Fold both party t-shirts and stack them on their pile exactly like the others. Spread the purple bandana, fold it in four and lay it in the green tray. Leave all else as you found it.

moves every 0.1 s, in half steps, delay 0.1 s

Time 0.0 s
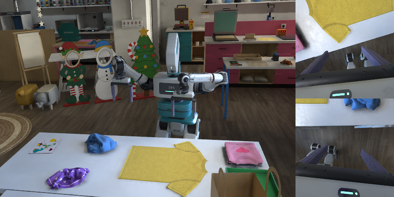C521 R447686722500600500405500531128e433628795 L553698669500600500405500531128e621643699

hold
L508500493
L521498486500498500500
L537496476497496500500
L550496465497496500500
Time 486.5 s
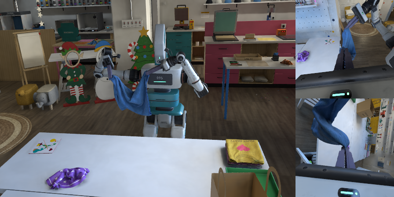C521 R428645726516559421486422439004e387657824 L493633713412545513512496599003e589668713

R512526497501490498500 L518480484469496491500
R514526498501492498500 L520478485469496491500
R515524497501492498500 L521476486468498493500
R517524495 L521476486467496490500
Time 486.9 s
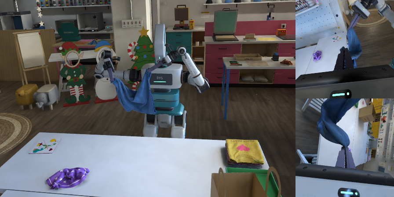C521 R431651725522560423490423437004e387659826 L497628710414552499511520597003e591659714

R517524495 L521476486467494490500
R517524495 L523474487469494491500
R518522494 L524474488470496489500
R519522492 L525474487469494488500
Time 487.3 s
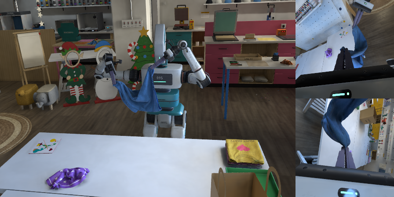C521 R434656724523560423490423437004e387660827 L502622707419556483510542590003e593651715

R522522492 L524472488469494488500
R522522492 L523474490472494491500
R519518492 L520476490475496493500
R515514494 L516480492481498492500
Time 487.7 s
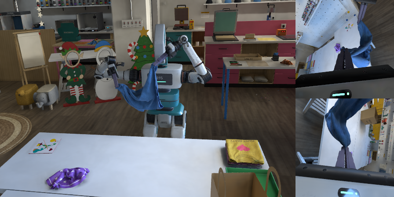C521 R439661722523560423490423437004e387660826 L507616704424556467510560579003e595644717

R511510496 L512486494487498495500
L507492498
L503498500497498500500
R500500500
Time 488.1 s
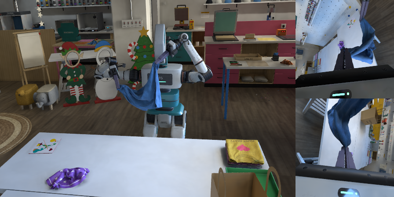C521 R441663721523560423490423437004e387660825 L509614703426555461511567574003e596641718

L498500499500500500500
hold
L500500500
hold
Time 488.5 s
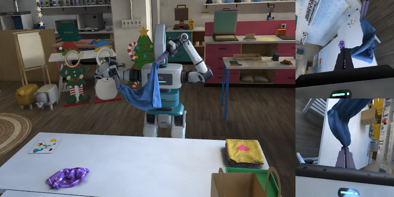C521 R441663721523560423490423437004e387660825 L509614703426555461511567574003e596641718

hold
hold
hold
hold
hold
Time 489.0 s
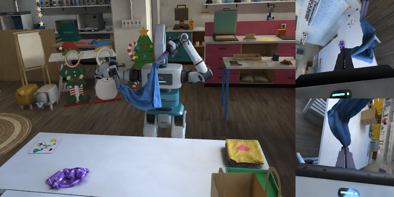C521 R441663721523560423490423437004e387660825 L509614703426555461511567574003e597641718

hold
hold
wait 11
R502502501
R506514499503500500500
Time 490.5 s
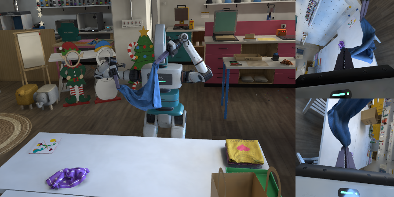C521 R441663721523560423490423437004e387660825 L509614703426555461511567574003e597641718

R514528498
R522546497504498498500
R527560498507496498500
R532570497508496496500
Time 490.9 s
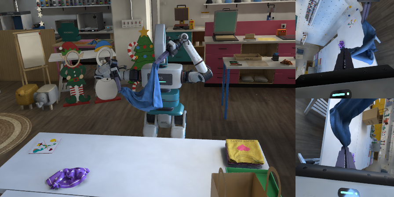C521 R444669721524562425490425435004e387660825 L509614703426555461511567574003e597641718

R535576497508498496500
R537578498508496496500
R538578497508496496500
R538578497508498496500e500498480
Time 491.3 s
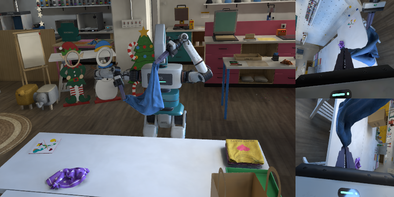C521 R451685720528565429490429430004e387662823 L509614703426555461511567574003e597641718

R537576498508498496500e500496477 Le506496502
R534570499507496495500e501496476
R530564498508496496500e498504470
R524548498e499506472
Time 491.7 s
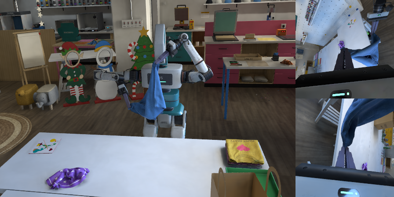C521 R460702719532568434489433426004e386661818 L509614703427555461511567574003e597640719

R516536500504500498500e502500481
R507518501e499502492
Re501500498
hold
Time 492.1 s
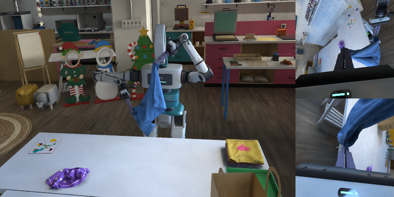C521 R463710719533569436488436424004e386662814 L509614703427555461511567574003e597640719

hold
hold
hold
R500500500500500500540
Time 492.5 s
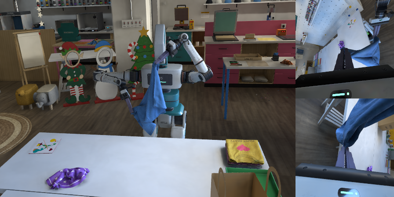C521 R463710719533569436488436424004e386662814 L509614703426555461511567574003e597640719

R500500500500500500540
R500500500500500500540
R500500500500500500540
R500500500500500500537
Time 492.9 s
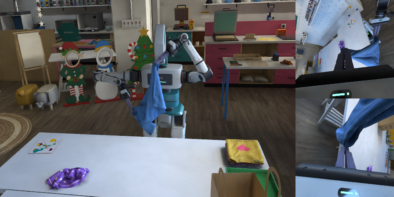C521 R463710719533569436488436424013e386662814 L509614703426555461511567574003e597640719

hold
hold
hold
hold
